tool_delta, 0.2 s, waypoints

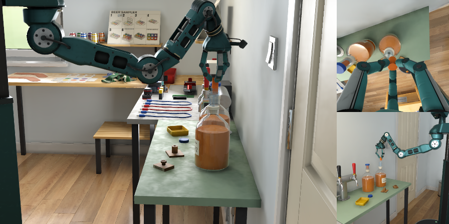R 166 242 1529, -1 100 0, -77 -1 -64, 17, tips 0 -17 152, 14 8 152, -15 9 152. Base. Camera 573, 0 23 97, 100 -1 0

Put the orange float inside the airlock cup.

R486492504501499500486t500509496i487493493m511493494 B500500500
